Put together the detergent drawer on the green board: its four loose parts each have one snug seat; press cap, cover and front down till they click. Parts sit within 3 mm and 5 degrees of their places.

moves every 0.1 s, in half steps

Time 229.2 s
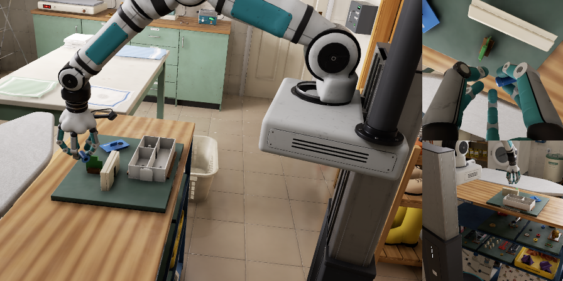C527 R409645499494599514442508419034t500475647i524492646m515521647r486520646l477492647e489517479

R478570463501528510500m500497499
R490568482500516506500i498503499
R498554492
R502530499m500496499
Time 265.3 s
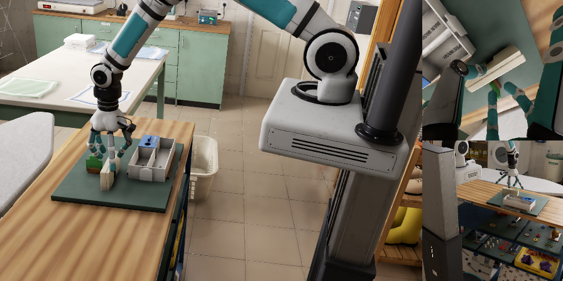C527 R432645502500600500400500500043t500470647i613463629m517524647r483524646l387463629e496504486

hold
hold
R503498503
R506498505
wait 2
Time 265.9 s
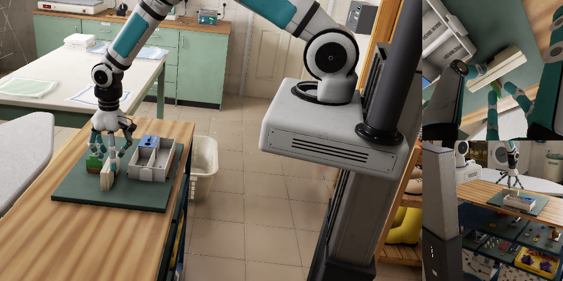C527 R433645503500600500400500500043t500470647i613463629m517524647r483524646l387463629e497504486

hold
R500514500
R498532501500502500500t500502500m499499500r501499500
R499536503t500505500m497496500r503496500
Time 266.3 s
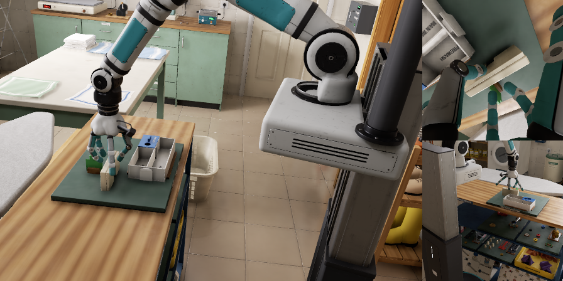C527 R432649503500600500400500501042t500471647i613463629m517523647r483523646l387463629e495507487

R501528502t500505500
R503514501t500505500m497496500r503496500
Rt500505500m497496500r503496500
Rt500505500m497496500r503496500
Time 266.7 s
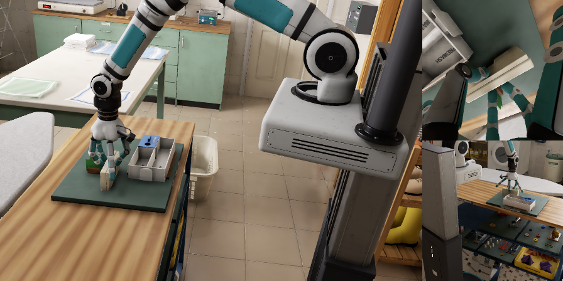C527 R432652503500600500400500501030t500478647i613463629m514519647r486519647l387463629e494510487

Rt500505500m497496500r503496500
Rt500501500m497496500r503496500
Rt500508496i499500501m496494497r504494497l501501501
Rt500522486i496501504m489484488r511484488l504501504
Rt500534474i494502505m483476479r517476479l506502505
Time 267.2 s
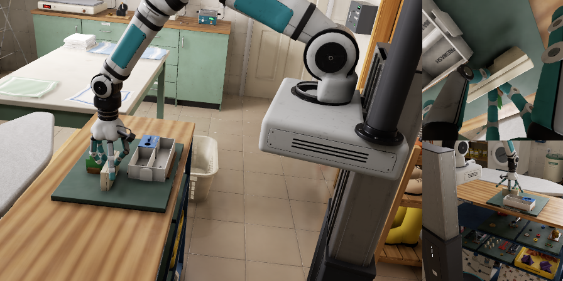C527 R432652503500600500400500501023t500480646i611464631m511516646r489516646l389464631e494510487

Rt500536472i494502505m482474478r518474478l506502505
Ri494502505l506502505
R503494501i494502505m484474479r515474479l506502505
R504472501500498500500i494502505m485474479l506502505
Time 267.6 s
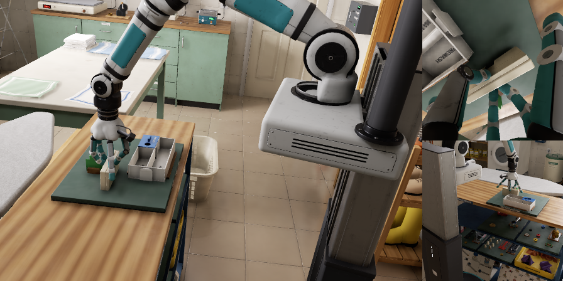C527 R432652503500600500400500500021t500481646i604466637m509516645r491516645l396466637e494509487

R508446500500492500500i494502504l506502504
R519424500500472500500i495502504l505502504
R534420500500452500500
R544444499500436500500i496501502m486473479r514473479l504501502
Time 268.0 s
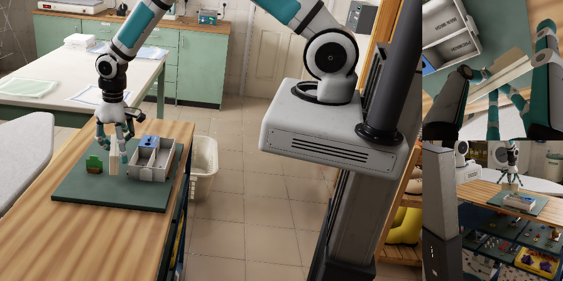C527 R437636502499600500404499474021t500481646i599468641m510516645r491516645l401468641e500497486

R549472497501426497500i500500499l500500499
R549490497501424497500
R549496497502424499500
R552498498502424499500
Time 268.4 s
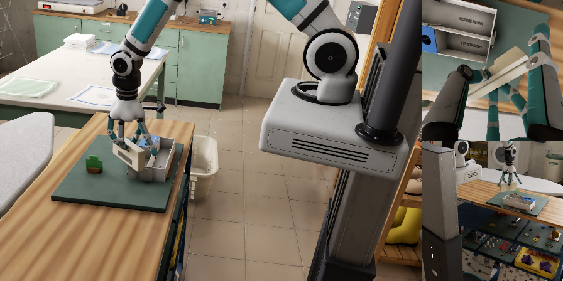C527 R448635502500600502434501424021t500481646i595469643m510516645r490516645l405469643e505490485

R552498498499424498500
R549500497499426498500m487473479r513473479
R547506498501430497500
R535512499501446497500
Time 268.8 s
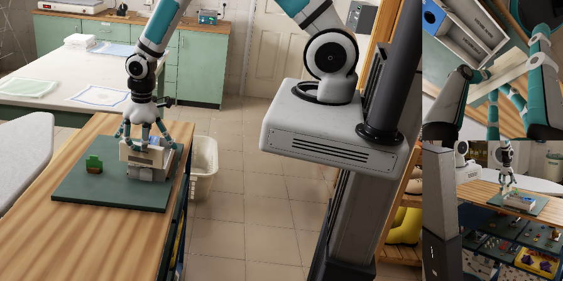C527 R458636501500600502483502401021t500481646i595469643m510515645r490516645l405469643e509486485

R523518501500466500500
R513512500500484500500m487472479r512472479
hold
hold
hold
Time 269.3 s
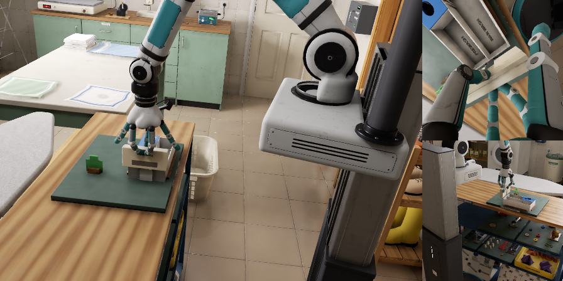C527 R460638501500600502494502400021t500481646i595469643m510515645r490515645l405469643e508487485

R503502501
R503508503m488472480r512472480
R501512504
R501514504
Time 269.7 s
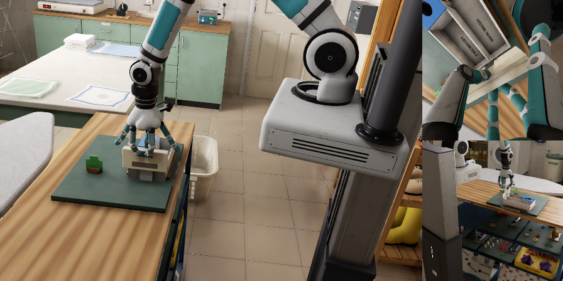C527 R460640501500600502494502400021t500481646i595469643m510515645r490515645l405469643e507488486

R503516501
R504516501
Rm489472480r511472480
hold
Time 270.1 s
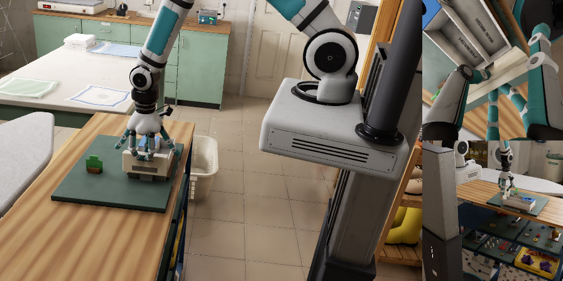C527 R460643501501600502494502400021t500481646i595469643m510515645r490515645l405469643e505490486

R503498501
hold
R503502501
R503520501m490472480r510472480
R503540501
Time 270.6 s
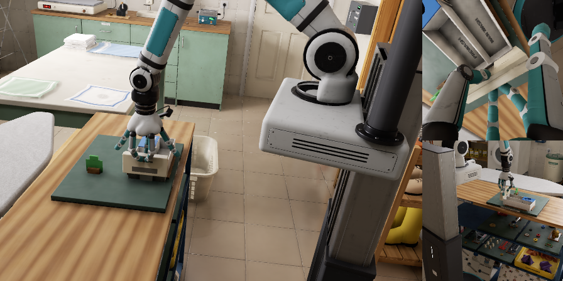C527 R460645501500600502494502400021t500481646i595469643m510515645r490515645l405469643e504492487

R503542501
R503534501
R503526501r509472481
R503520501
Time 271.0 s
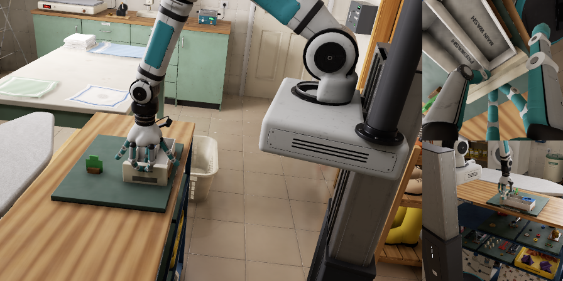C527 R460653501501600502494502400021t500481646i595469643m510515645r490515645l405469643e500498488

R503518501
R501514502m483475479r517475479
R501502502
R503490501
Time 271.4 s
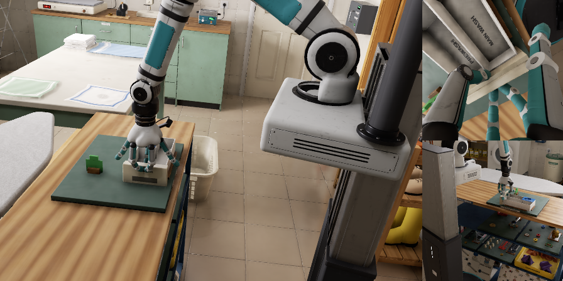C527 R460653501500600502494502400021t500481645i595469643m510516645r491516645l405469643e500498488

R503490501
hold
hold
R503498501
